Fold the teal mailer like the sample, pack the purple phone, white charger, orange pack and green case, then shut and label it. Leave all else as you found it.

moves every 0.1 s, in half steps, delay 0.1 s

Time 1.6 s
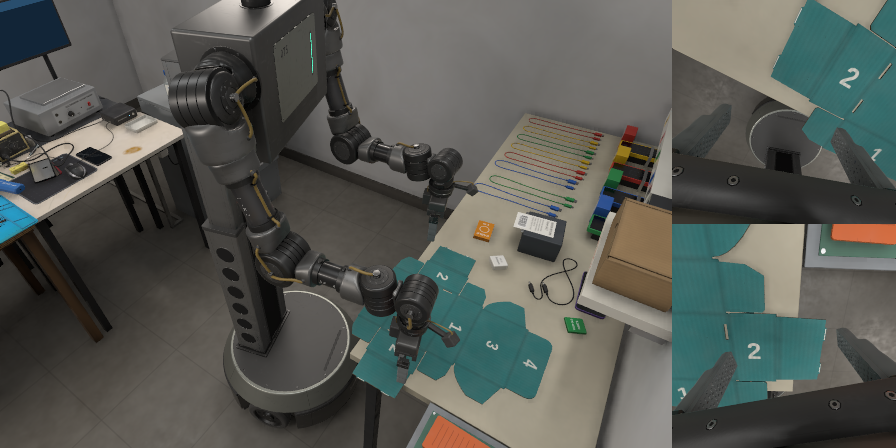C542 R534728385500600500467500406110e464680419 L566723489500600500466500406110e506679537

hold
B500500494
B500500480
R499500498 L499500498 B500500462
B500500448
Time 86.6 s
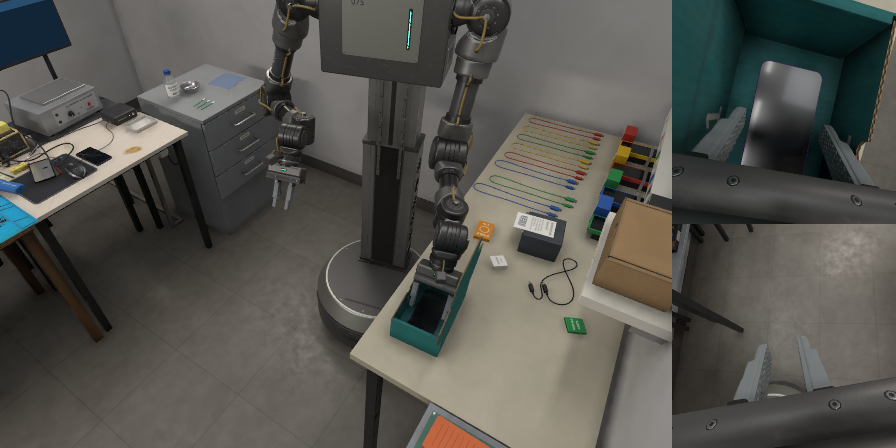C542 R451717507480582447406500535029e440677606 L553740427480591465414500550080e576682523

L506406520503490501500
L518426541507478503500
L541460574513460508500
L557486601516446513500
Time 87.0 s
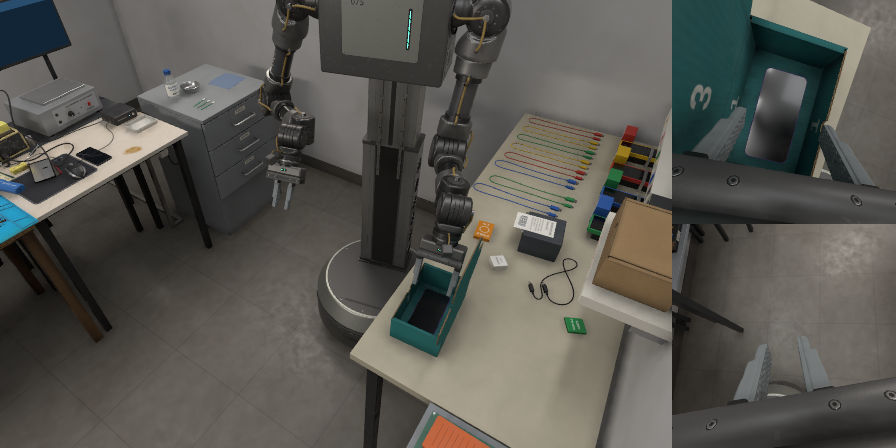C542 R451717507480582447406500535029e440677606 L555720432482592465410499543080e577682527

L564498614519440514500
L564500614519440514500
L565500616519438514500
L564500611519438514500
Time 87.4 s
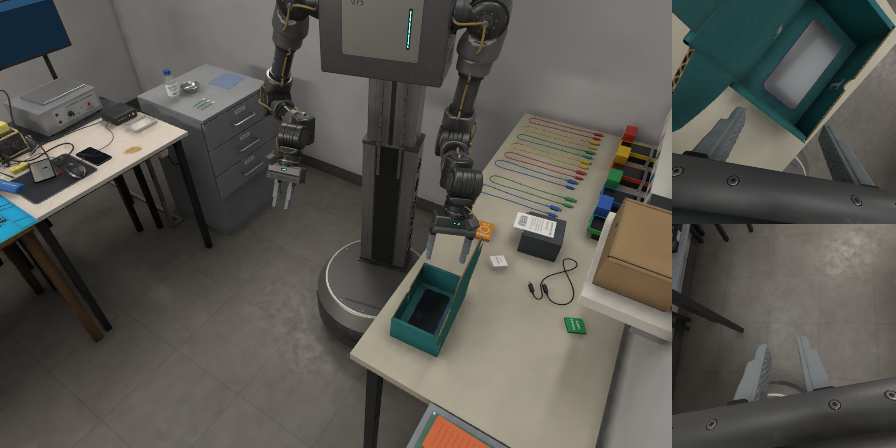C542 R451717507480582447406500535029e440677606 L568718455486594470401486501080e585684546

L570500605518440509500
L577500588517448503500
L598502547512464492500
L613502505506480481500
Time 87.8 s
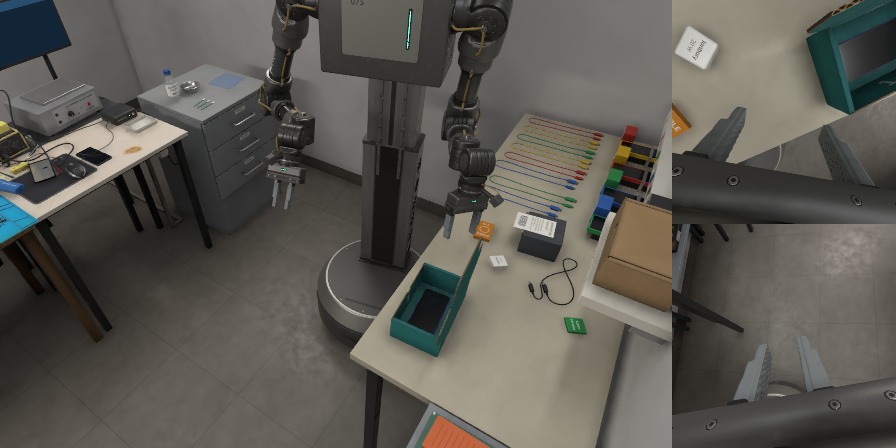C542 R451717507480582447406500535029e440677606 L583718477491597477411482458080e593681564

L623502478504490478500
L619504472502490482500
L585506478503476493500
L549508490505460504500
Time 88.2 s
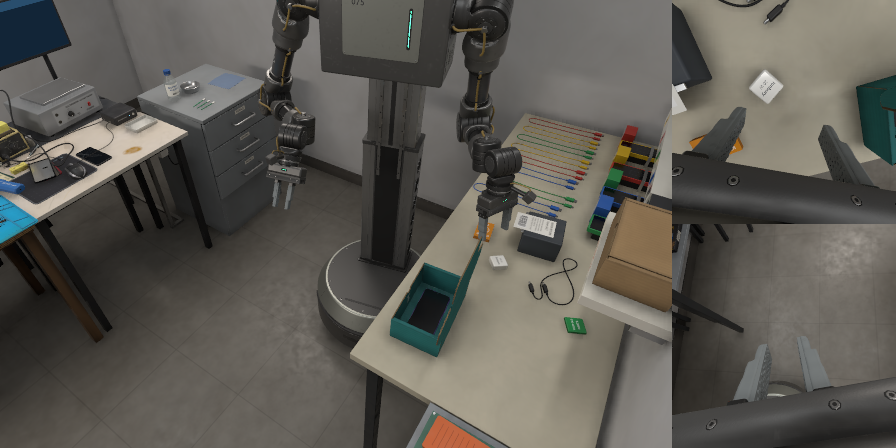C542 R451717507480582447406500535029e440677606 L607718475506598480415495447080e604681561

L519512496506446513500
L504516499509438516500
L499516498510436515500
L500516500511434512500
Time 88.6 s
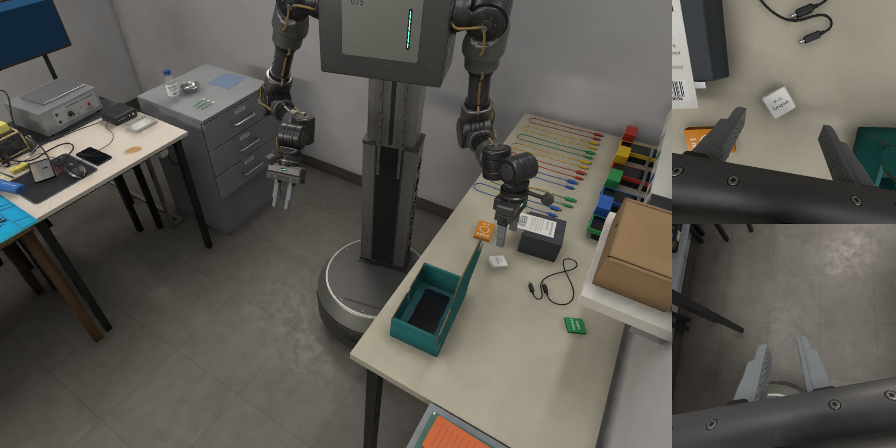C542 R451717507480582447406500535029e440677606 L614720473505599487441493420080e603682555

L500514500511434509500
L500512500512440506500
L500510500509450506500
L500508500505464504500
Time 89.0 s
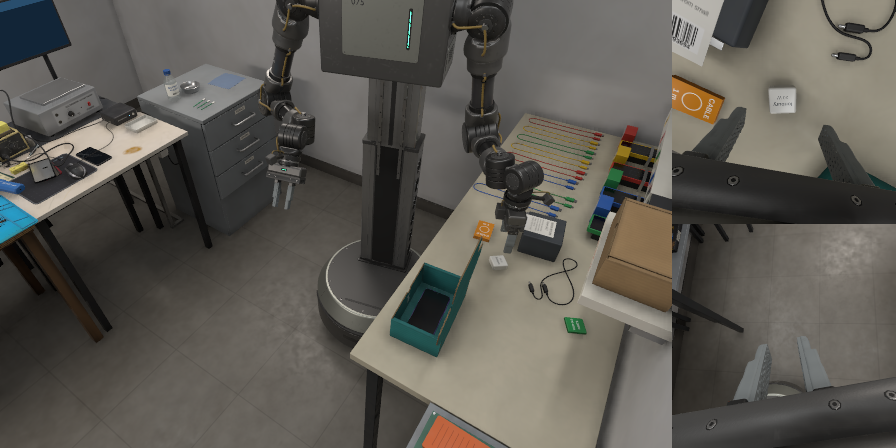C542 R451717507480582447406500535029e440677606 L614724473502600497486498401080e607683549

L498504501504482502500
hold
L500500500500500500500
hold
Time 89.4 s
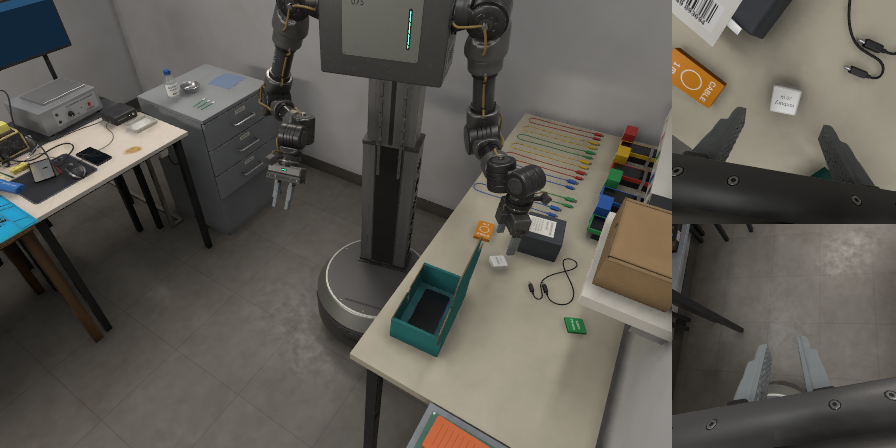C542 R451717507480582447406500535029e440677606 L614725473500600501503501400080e607683547

L500506500500500500484
L500526500
L499546498500498500500
L498562497
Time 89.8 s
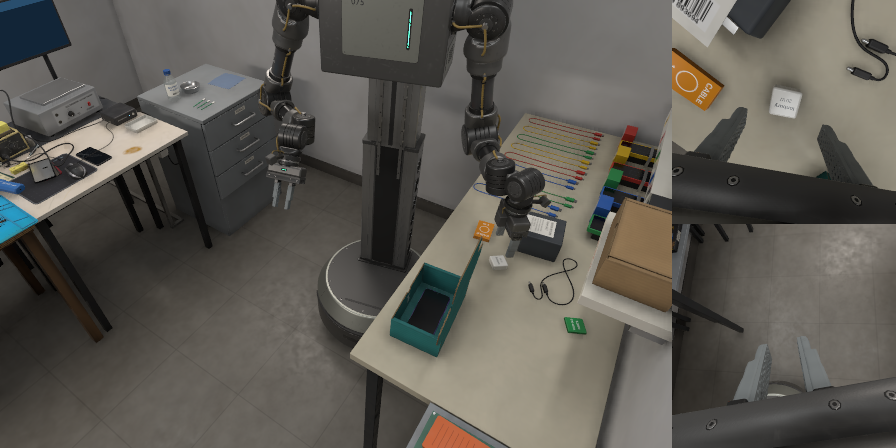C542 R451717507480582447406500535029e440677606 L614729473500600501503501400070e605683547

L498568497
L500558500
L500544500
L500538500
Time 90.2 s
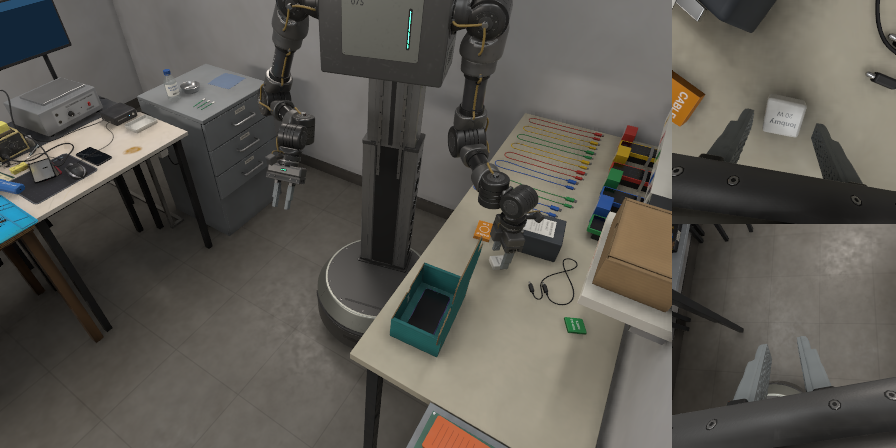C542 R451717507480582447406500535029e440677606 L614742473500600501504501400064e595684545

L500532500
L500518500
hold
hold
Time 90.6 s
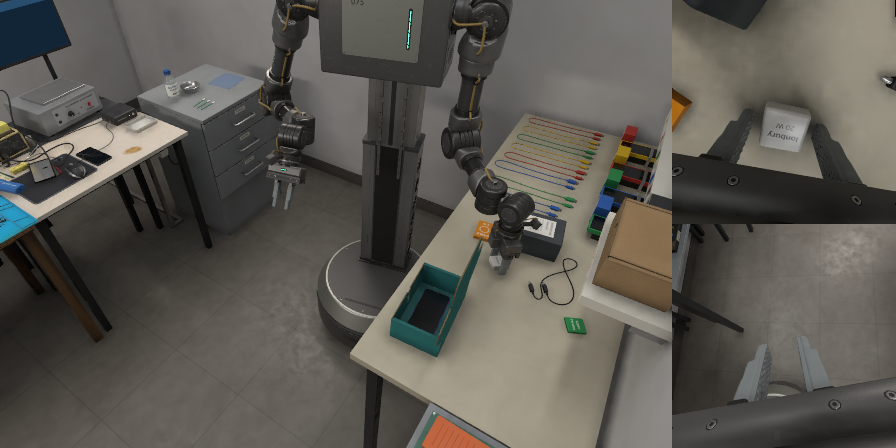C542 R451717507480582447406500535029e440677606 L613747473500600501504501400064e590684544

L501498502500498500500
hold
L500500500500500500460
L500500500500500500460
L500500500500500500460
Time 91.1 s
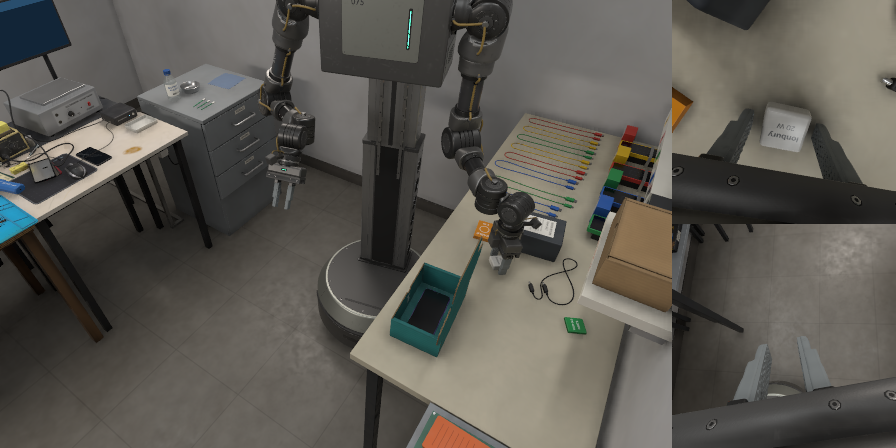C542 R451717507480582447406500535029e440677606 L614747473500600501504501400064e591684544

L500500500500500500460
L500500500500500500460
L500500500500500500490
L500496500500500500490
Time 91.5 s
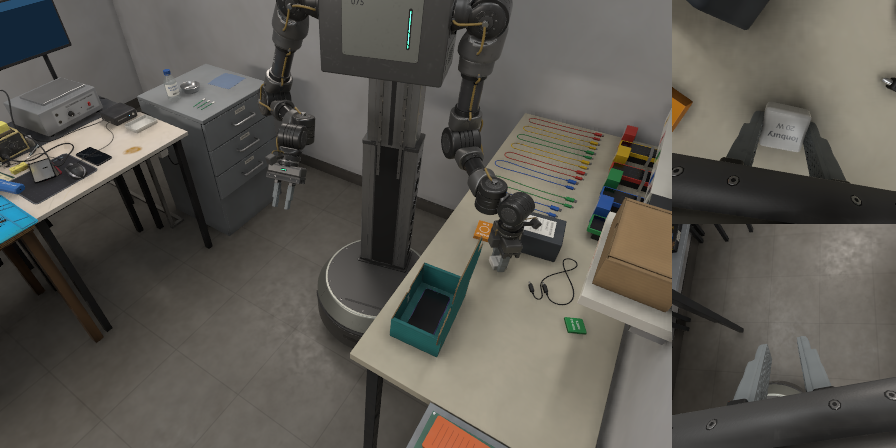C542 R451717507480582447406500535029e440677606 L614747473500600501505501400043e591684544

L502476499500500500490
L502452499498500501500
L500434500497500502500
L497422499495502503500
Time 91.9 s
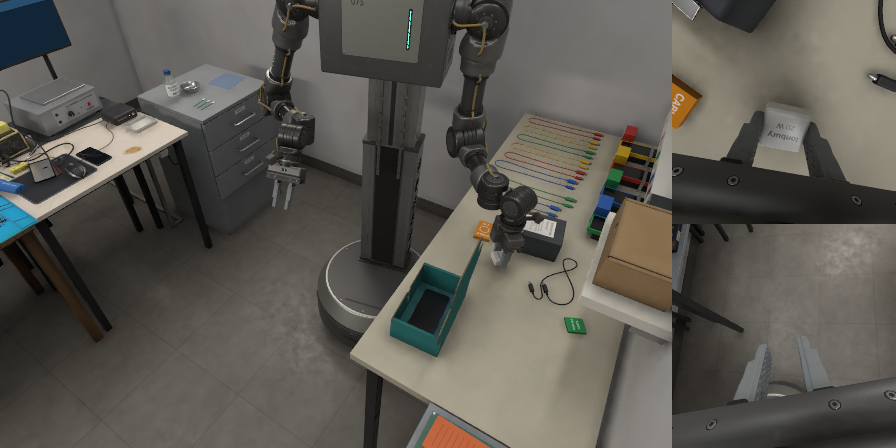C542 R451717507480582447406500535029e440677606 L614740472500600500504500400043e594684545

L500416500496510501500
L497418499493520497500
L491434504488532494500
L476452507486540490500
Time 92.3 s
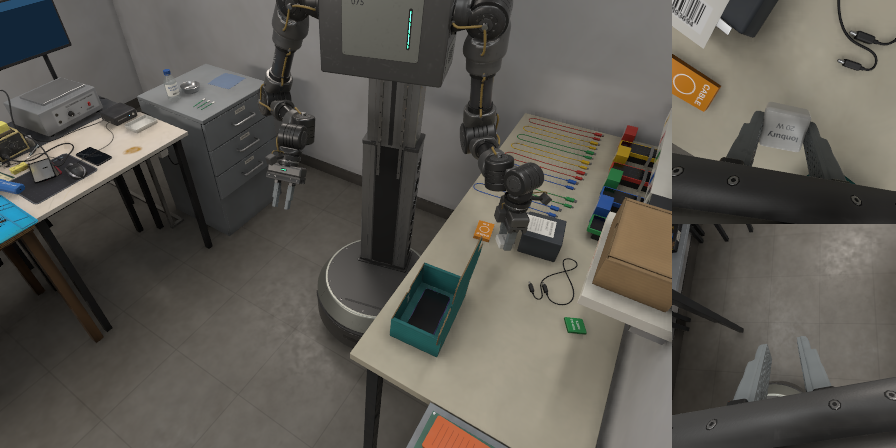C542 R451717507480582447406500535029e440677606 L613723472500600494494494400043e605683549

L441472516489530498500
L409488523491514508500
L392498526495504513500
L388500521499504513500
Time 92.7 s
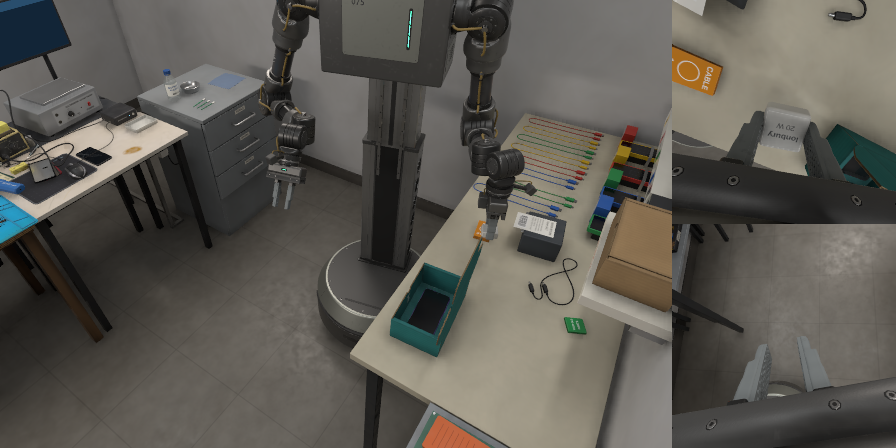C542 R451717507480582447406500535029e440677606 L598718477498599486476486404043e605682557

L401500493503508508500
L415502461504510502500
L431506428507514495500
L442506404507518493500
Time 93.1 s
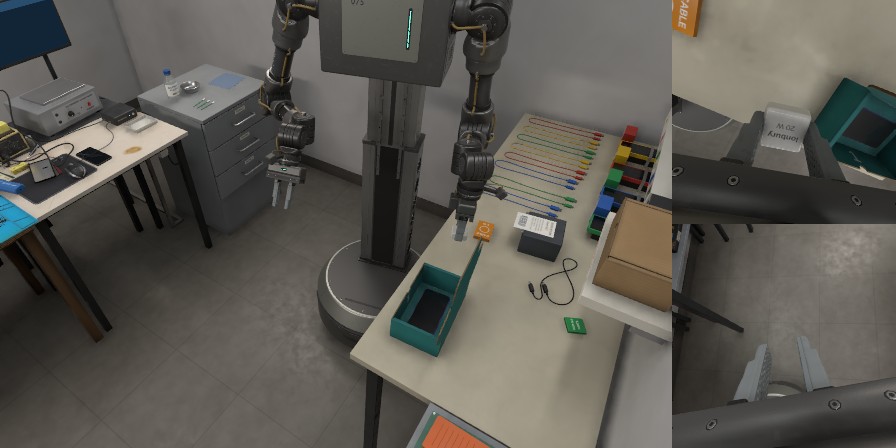C542 R451717507480582447406500535029e440677606 L578718473494599489471487405043e603682553

L445506395507520493500
L444504398508520494500
L445506402508518494500
L451512410509516496500
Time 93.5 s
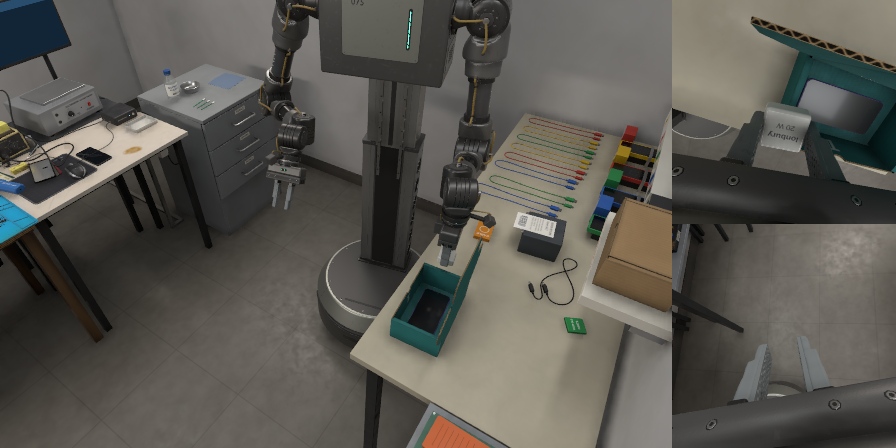C542 R451717507480582447406500535029e440677606 L566720451499600496457496410043e595683527

L467532438506512498500
L485554464503508501500
L497572485
L505574497
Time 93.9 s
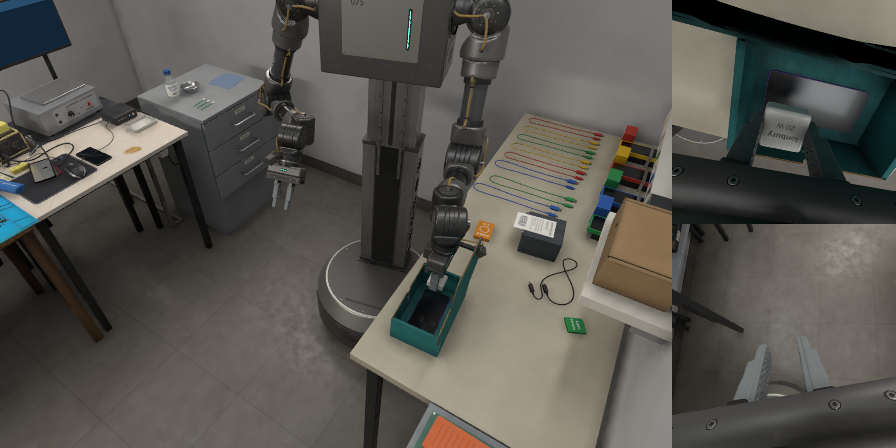C542 R451717507480582447406500535029e440677606 L560729439500600501450501414043e585680512

L506562501
L504548502
L503538501
L501530502
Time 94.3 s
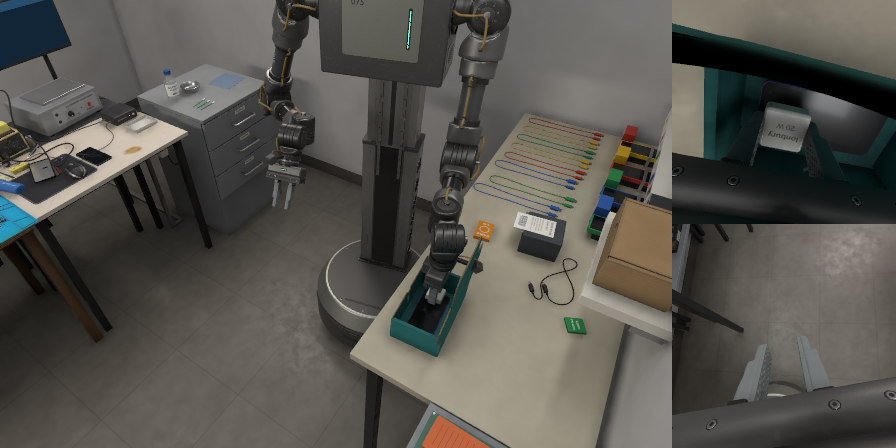C542 R451717507480582447406500535029e440677606 L560741439500600500450500414043e582680513

L500516500
hold
hold
L500500500500500500511
hold
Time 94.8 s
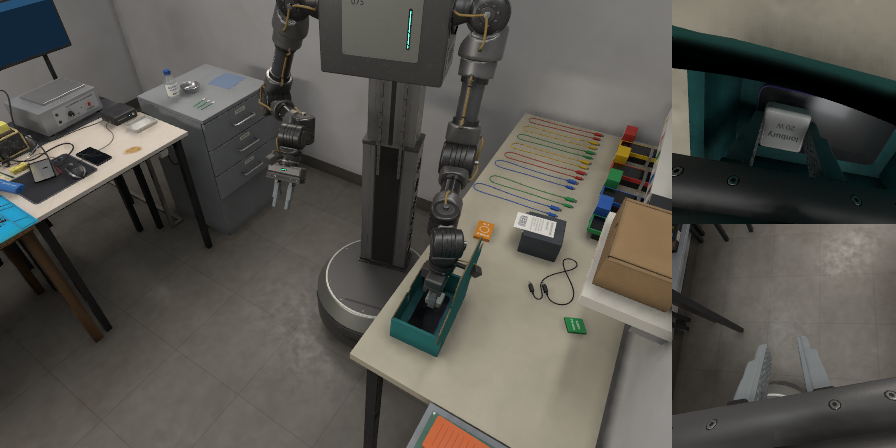C542 R451717507480582447406500535029e440677606 L560745439500600500450500414043e581680513

hold
hold
hold
L500484500
L498458501
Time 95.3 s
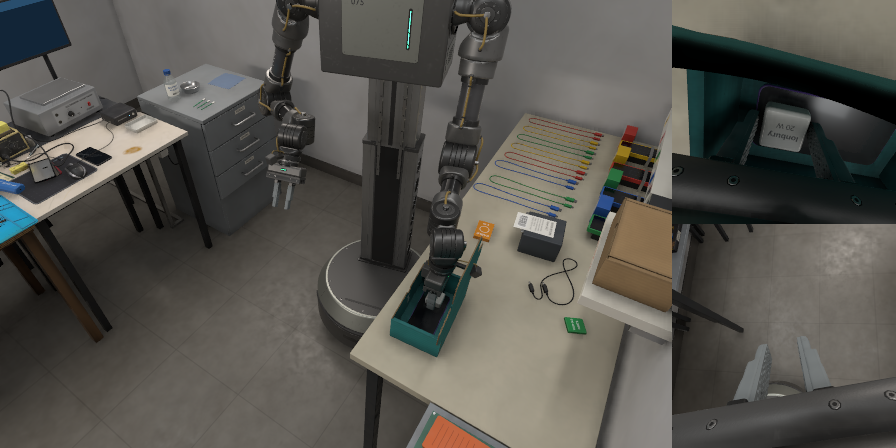C542 R451717507480582447406500535029e440677606 L560745439500600500450500414054e581680513

L497428502
L495404503501500502500
L505404518498500501500
L520426540497498499500
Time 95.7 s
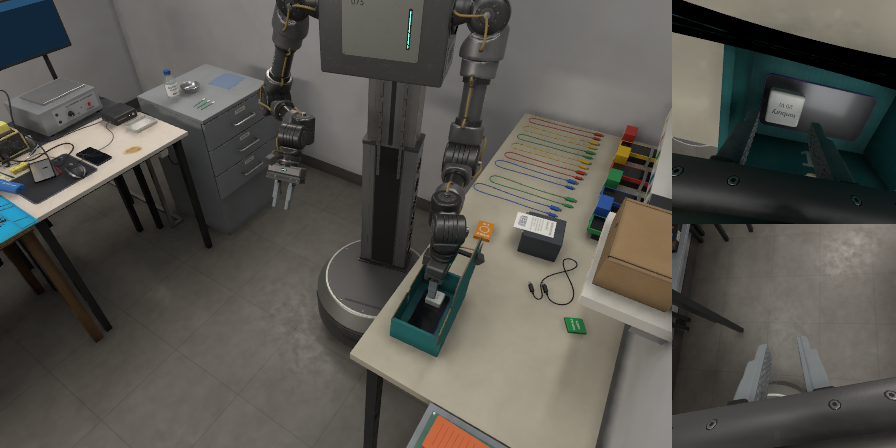C542 R451717507480582447406500535029e440677606 L560730439499600500450500414054e584680513

L542458568497498495500
L561488592495498493500
L574504607497496492500
L576510610499496491500
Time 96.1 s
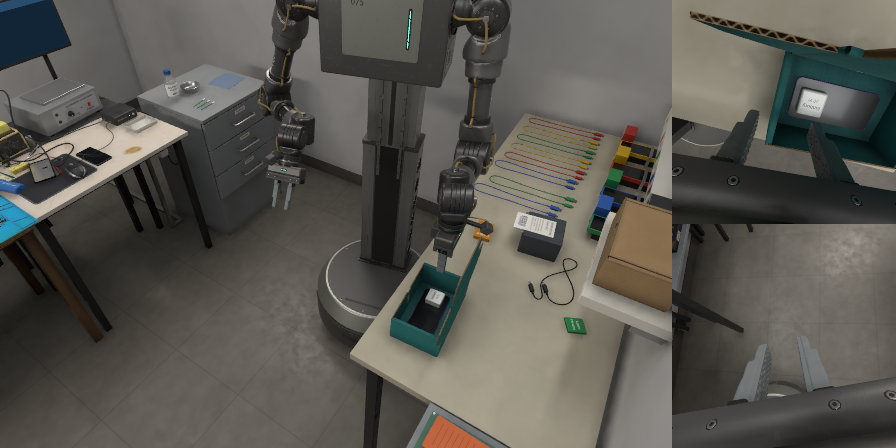C542 R451717507480582447406500535029e440677606 L568720453502600496451498413054e597683523

L575510609500496490500e577492605
L573510610500496490500e577482605
L574508612500496490500
L573508610499498491500
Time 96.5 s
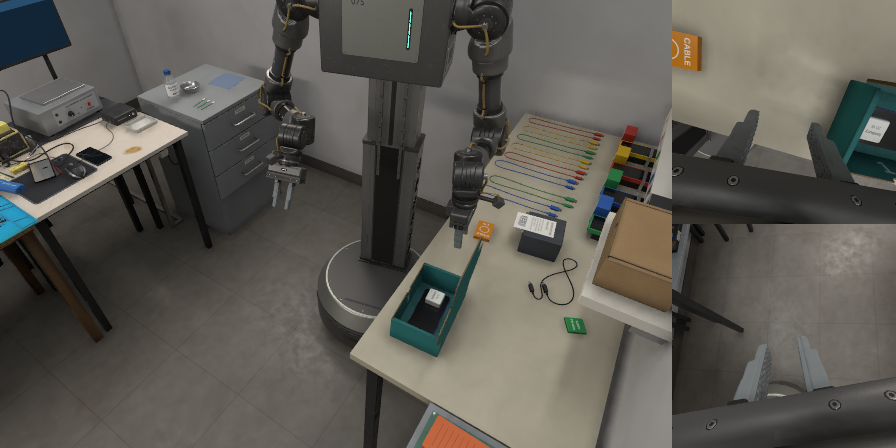C542 R451717507480582447406500535029e440677606 L584722477509600495454500411054e614681546

L574508607496498491500
L571508604494496492500
L559508590494496492500
L547506572495498493500
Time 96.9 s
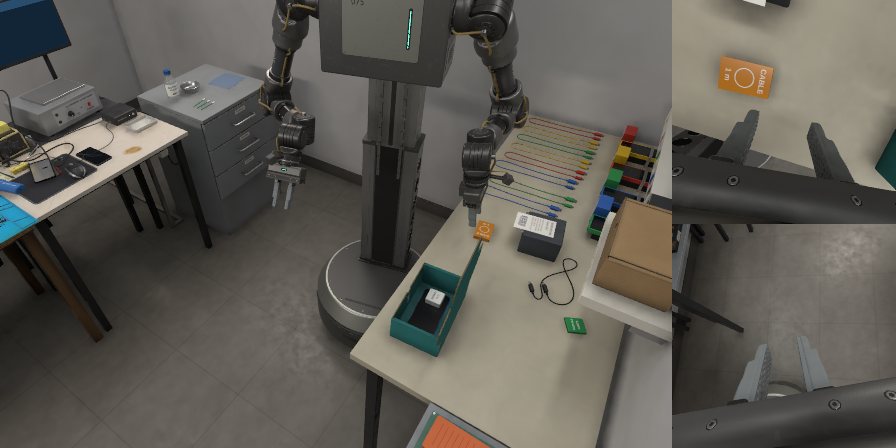C542 R451717507480582447406500535029e440677606 L600723500515599493456500410054e634669568

L531504545
L512502518
hold
hold
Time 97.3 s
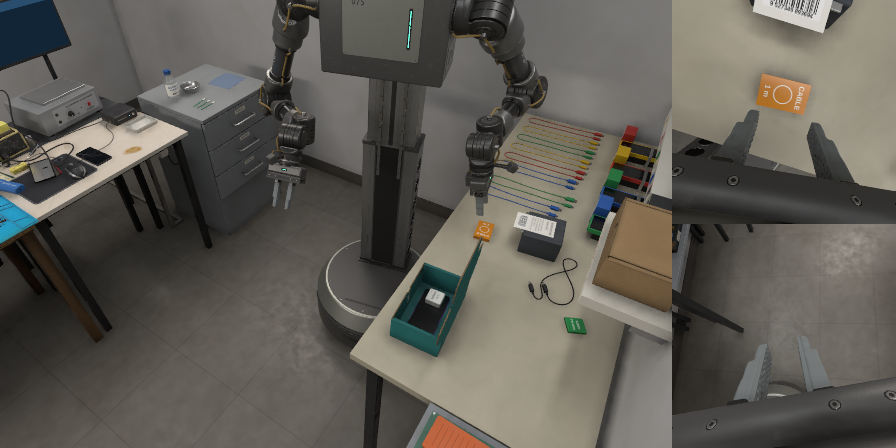C542 R451717507480582447406500535029e440677606 L607724511518598491456500410054e645659576

hold
hold
hold
R502498499
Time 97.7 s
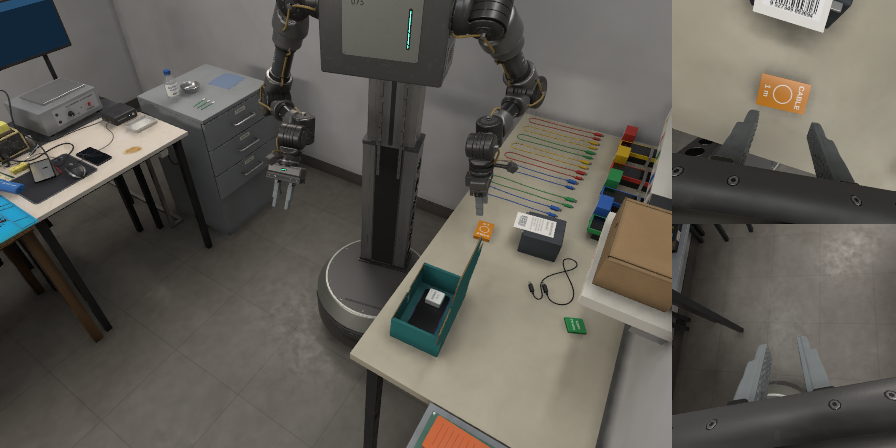C542 R451717507480582447406500535029e440677606 L607724511518598491456500410054e644659576

hold
R500500500
hold
L500500500500500500540
L503506498501500497540
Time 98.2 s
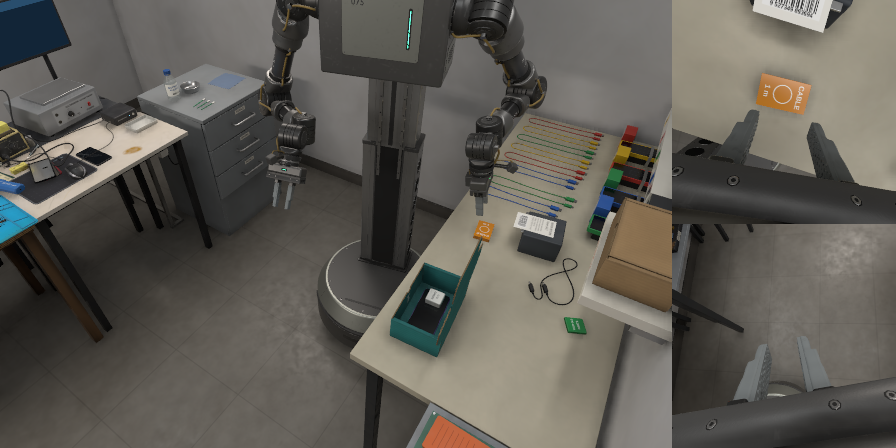C542 R451717507480582447406500535029e441678606 L607724511518598491456500410054e644659576

L508518497501500497540
L513534494500502500540
L517546493500502500500
L519548492
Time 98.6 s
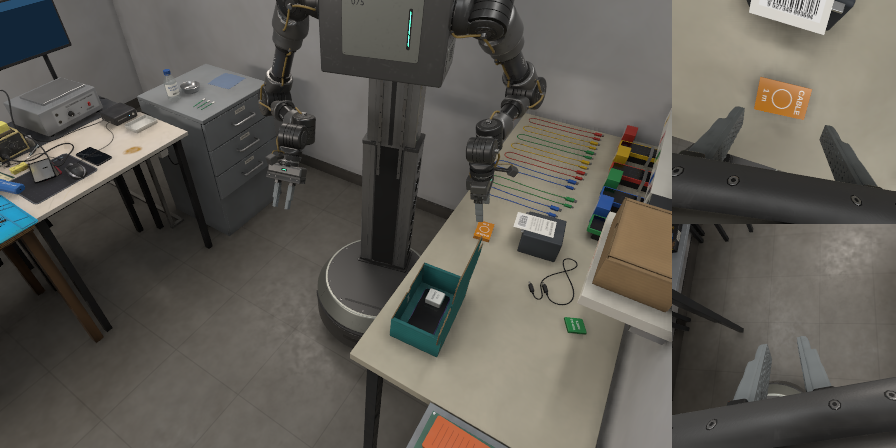C542 R451717507480582447406500535029e441677606 L608728510519598491456500410091e642660576

L519548492
L515542494
L511534498500502500500
L506528498
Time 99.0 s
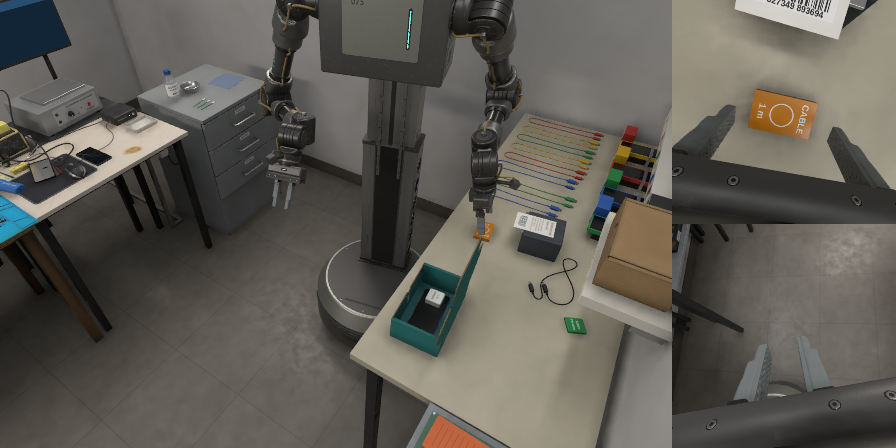C542 R451717507480582447406500535029e441678606 L612739508519598491456501410102e629665583

L503526501
L501524502
L500522500
L500516500
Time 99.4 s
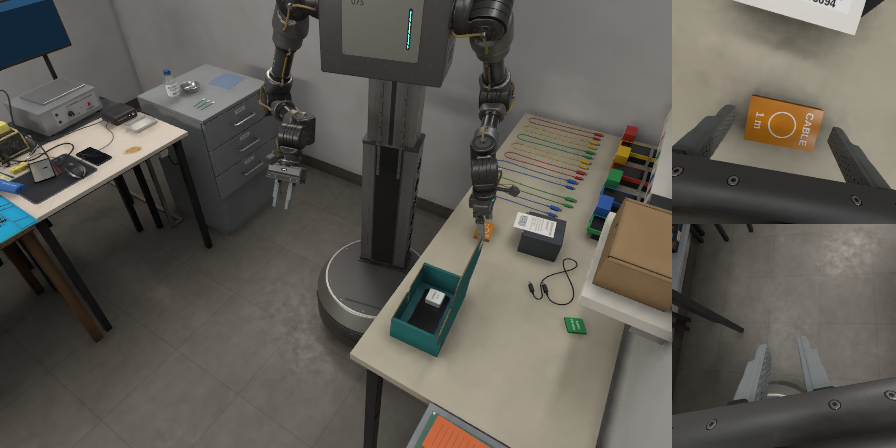C542 R451717507480582447406500535029e441678606 L612745508519598491455501411102e624667583

hold
hold
L500500500500500500496
hold
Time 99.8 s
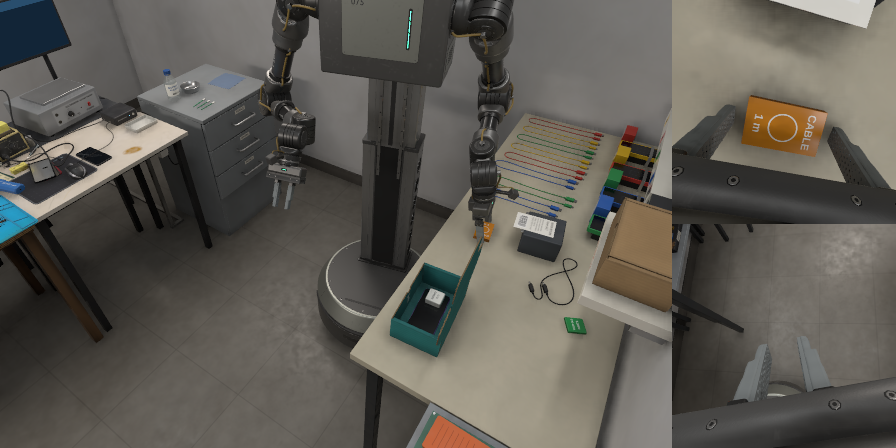C542 R451717507480582447406500535029e441677606 L612747508519598491455500411102e623667583

hold
L499500498500500500496
hold
L500500500500500500496
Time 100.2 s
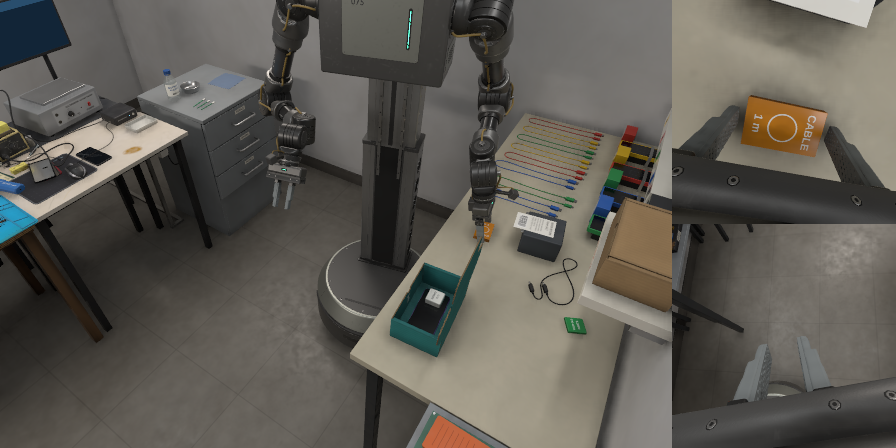C542 R451717507480582447406500535029e441678606 L612747508519598491455501411094e624667583

hold
L500498500500500500496
hold
L500500500500500500496
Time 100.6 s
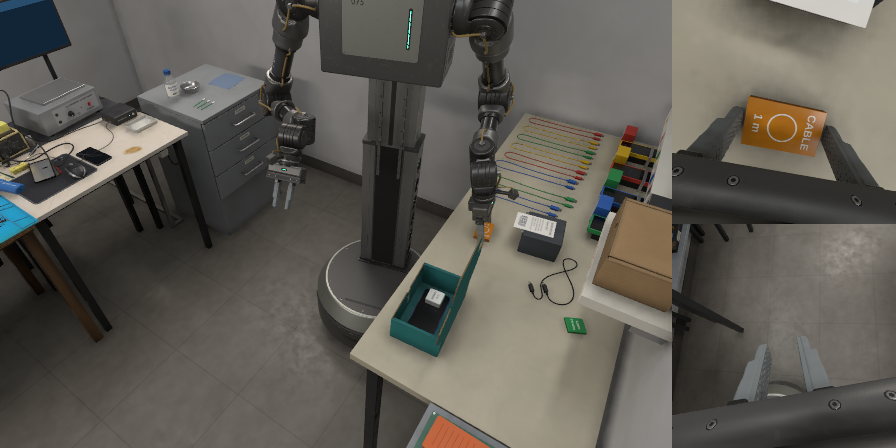C542 R451717507480582447406500535029e441678606 L612747508519598491455501411086e624667583

hold
L500500500500500500496
hold
L500500500500500500496
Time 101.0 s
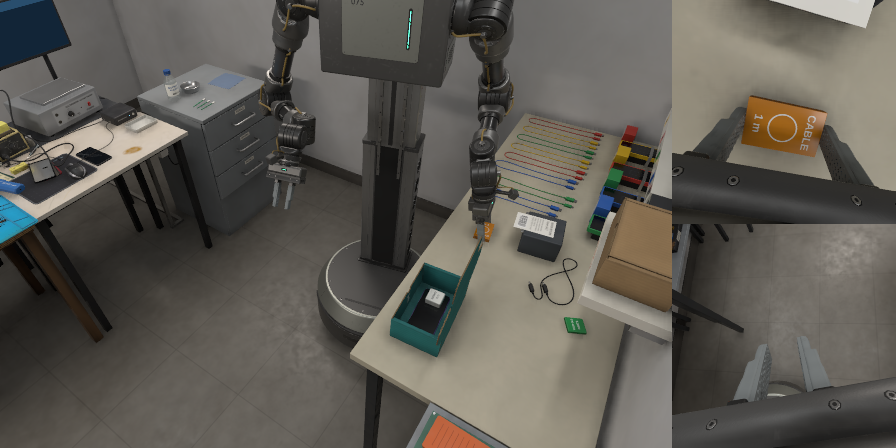C542 R451717507480582447406500535029e441678606 L612747508519598491455501411079e624667583

hold
L500500500500500500496
hold
L500486500
L500464500498500501506
L495446503499500503500
L484432509499500503500
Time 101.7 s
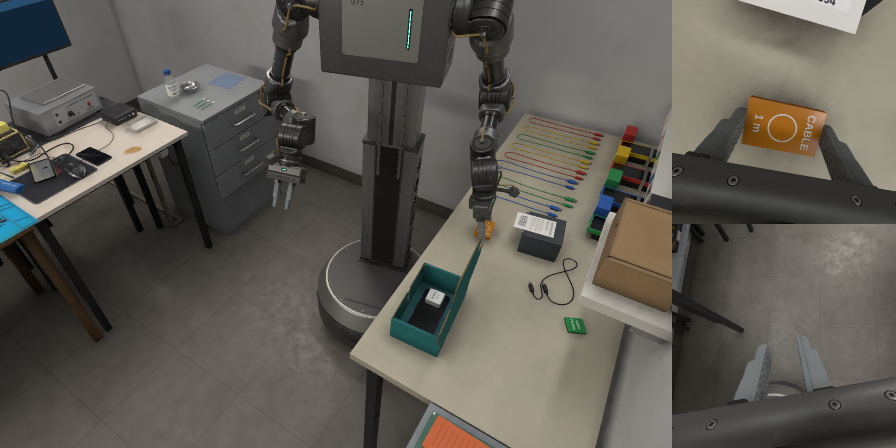C542 R451717507480582447406500535029e441678606 L612743508518598491455500411078e624667584

L473428504501500504500
L467428494500502507500
L451444468500502507500
L443468435501502504500
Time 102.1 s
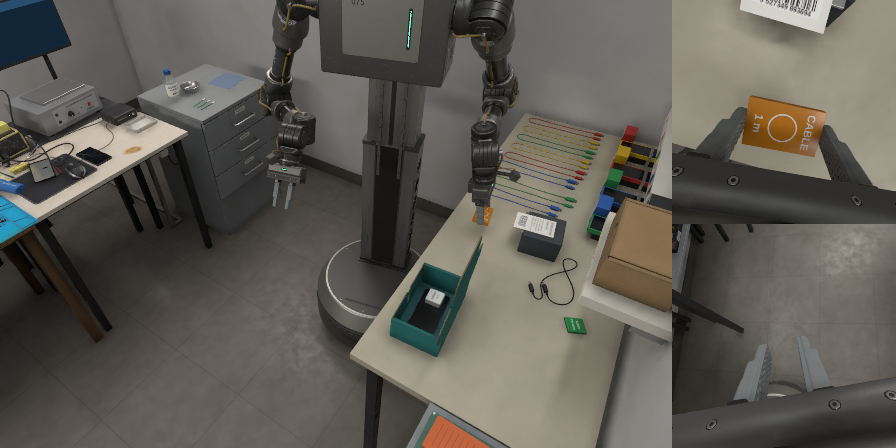C542 R451717507480582447406500535029e441678606 L607728508514598490455498411078e628664585

L437488412
L435496402502502499500
L438494399501502497500
L436494400499502498500
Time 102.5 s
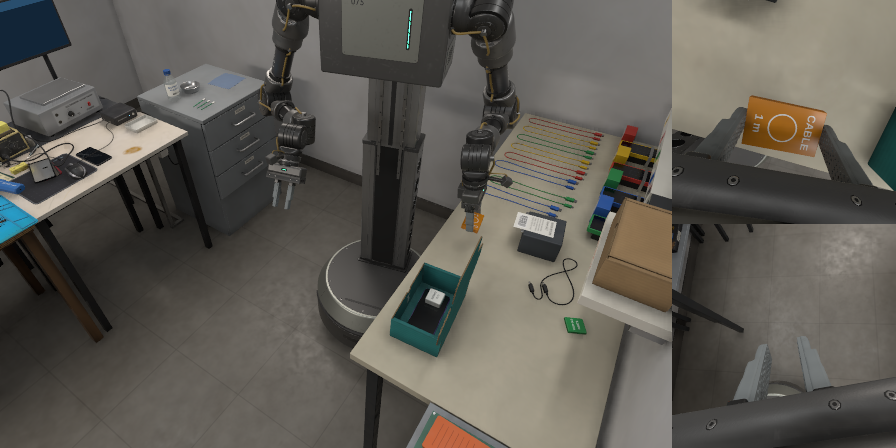C542 R451717507480582447406500535029e441678606 L594723492514599491453498412078e625675564

L436494403499502498500
L437494405498502497500
L438494402
L439494404499500498500
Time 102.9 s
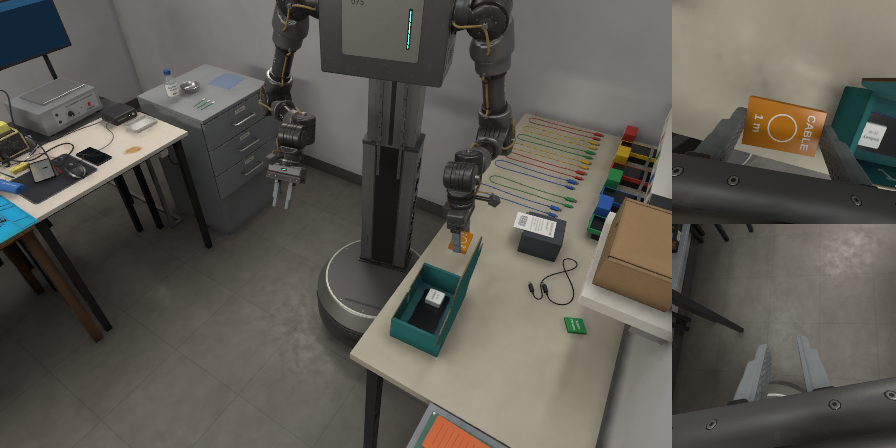C542 R451717507480582447406500535029e441678606 L581722470516598490452499412078e615681539

L436494403499502498500
L439494404
L437494405500502500500
L438494402500502500500
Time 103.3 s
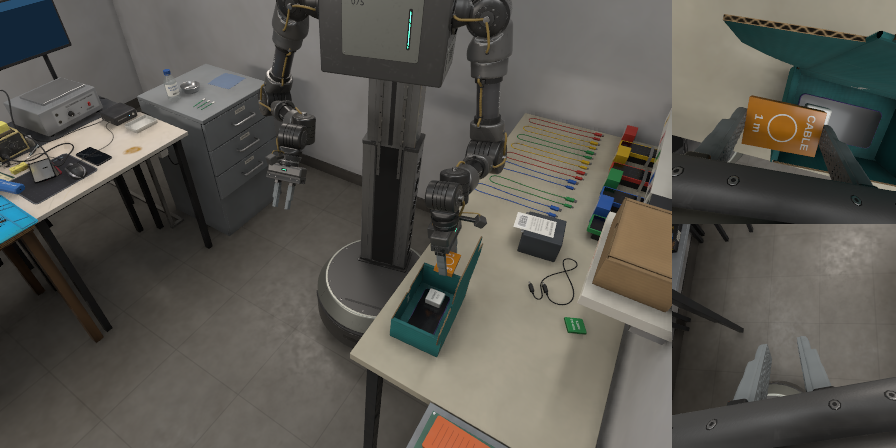C542 R451717507480582447406500535029e441678606 L567721449518598489451499413078e602681517

L437496405500502500500
L439498408500502500500
L455514427
L476540454
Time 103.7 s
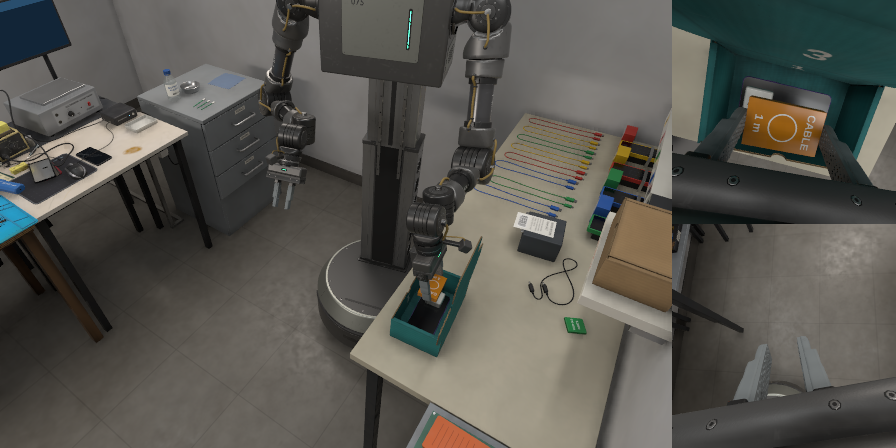C542 R451717507480582447406500535029e441678606 L554721428518598490450501413078e587674498

L491564480
L502576492
L504570499
L504554502
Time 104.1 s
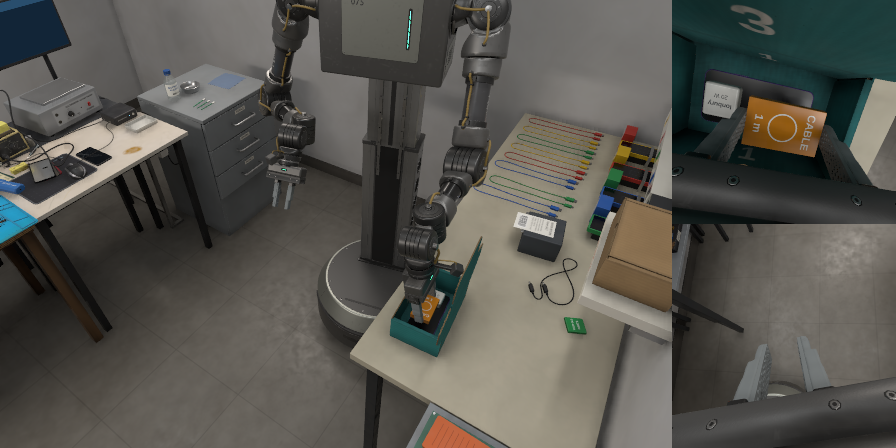C542 R451717507480582447406500535029e441678606 L550733421518598490450500413078e581671492

L501542502
L501536502
L501524502
hold
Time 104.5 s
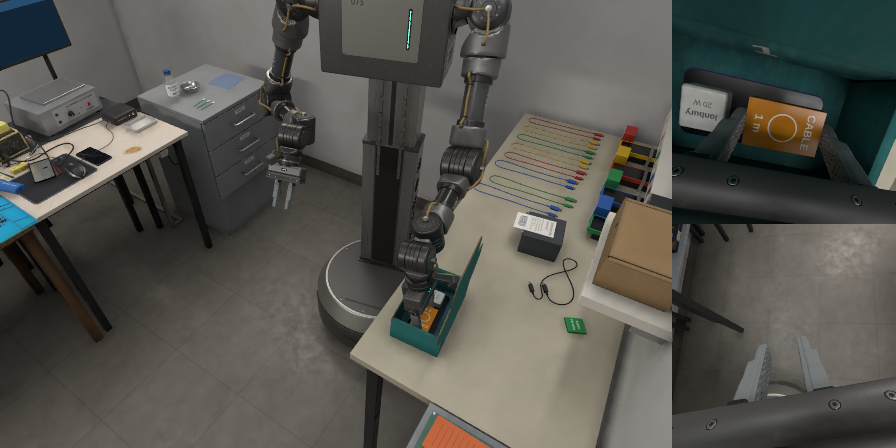C542 R451717507480582447406500535029e441678606 L551743421518598490450500413078e579670492

hold
L500500500500502500511
hold
L500500500500500500500
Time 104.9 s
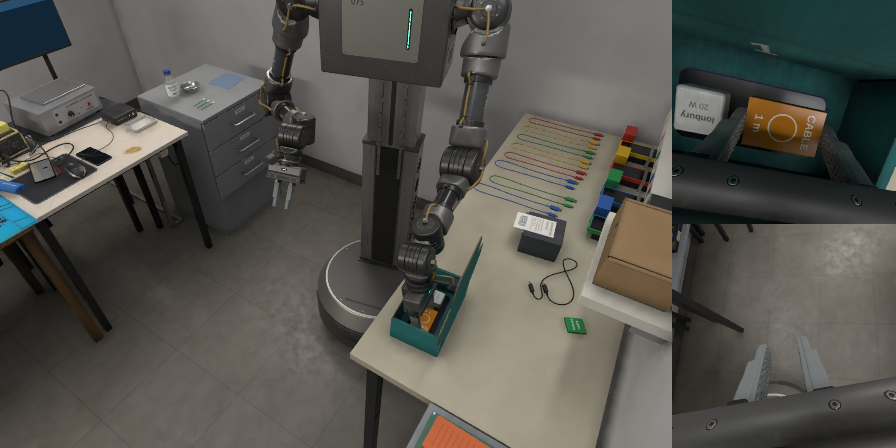C542 R451717507480582447406500535029e441677606 L551744421518598490450500414080e578670492

hold
hold
L500484500
L498460501
L497430502
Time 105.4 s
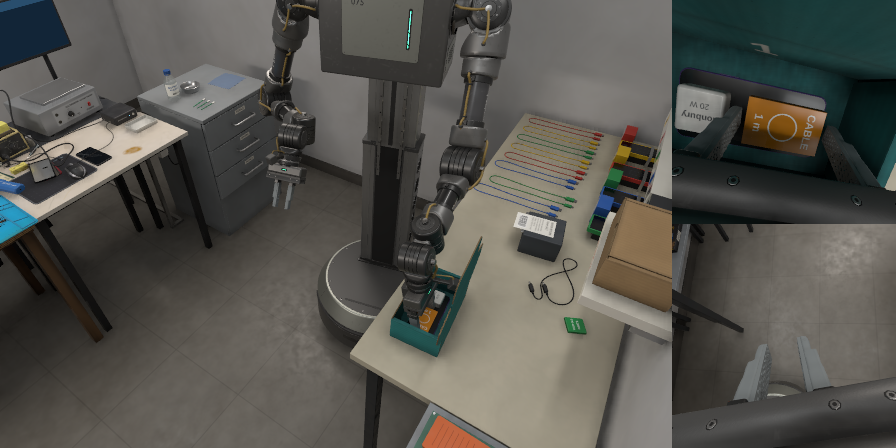C542 R451717507480582447406500535029e441678606 L551743421518598490450500414089e579671492

L496404505
L506406520501498502500
L519424542501496502500
L537456572499494506500
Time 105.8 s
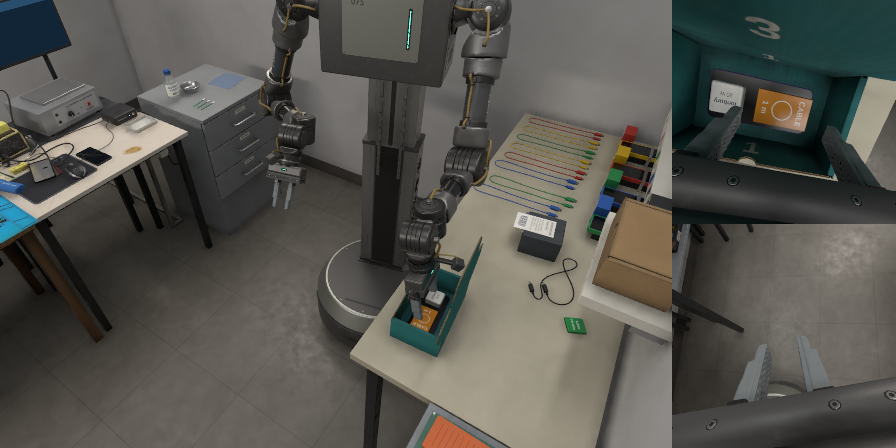C542 R451717507480582447406500535029e441677606 L551725423517598489450499413089e583672494

L554482596497494507500e557542594
L563496610497492509500
L565500613495492511500
L564500611495492511500
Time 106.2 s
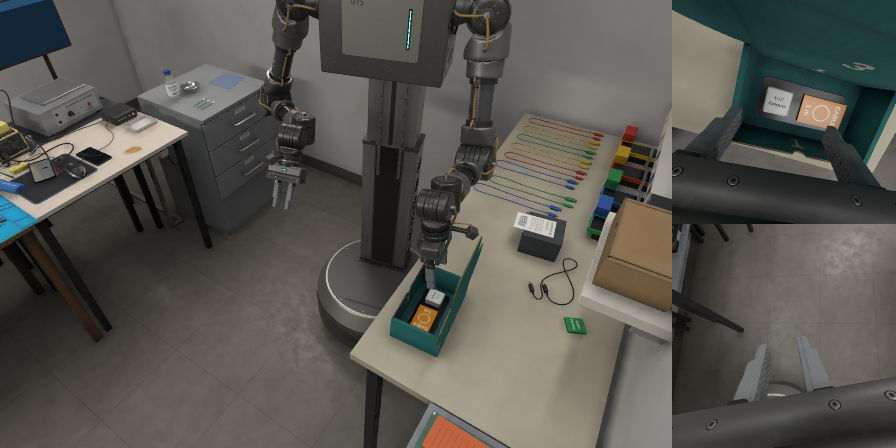C542 R451717507480582447406500535029e441677606 L561718442512599488454495411089e594680513

L565500613494492509500
L564502611494492509500
L565502613494492509500
L571500592493492505500
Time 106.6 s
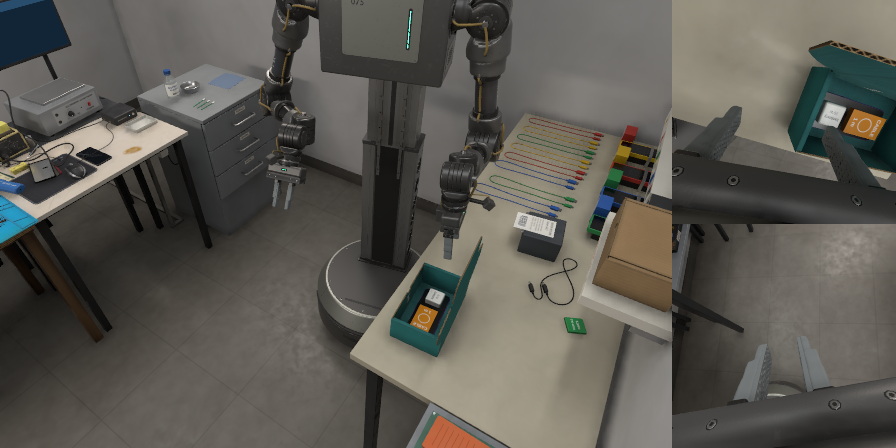C542 R451717507480582447406500535029e441677606 L574718466505599484460487409089e608683541

L582498560494492499500
L597500514497494492500
L613502473500496486500
L620502452501498484500
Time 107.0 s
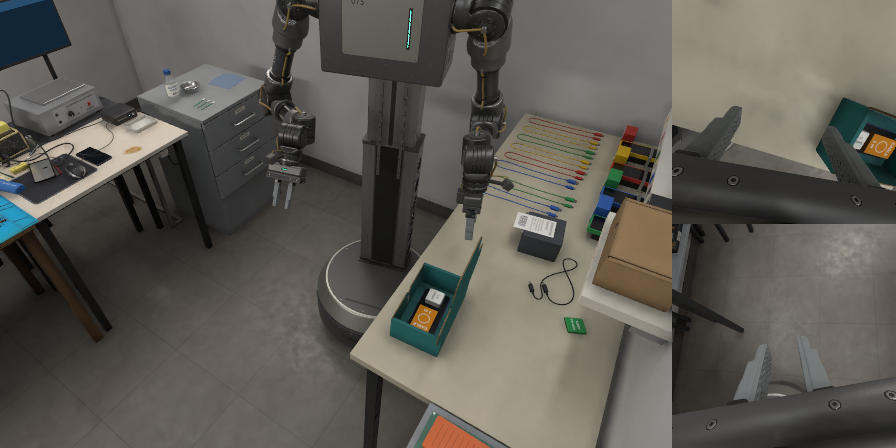C542 R451717508480582447406500535029e441677606 L592718479505598479465483408089e614679562

L624500444504498485500
L608504438504496488500
L588510423502496492500
L558522404502492489500
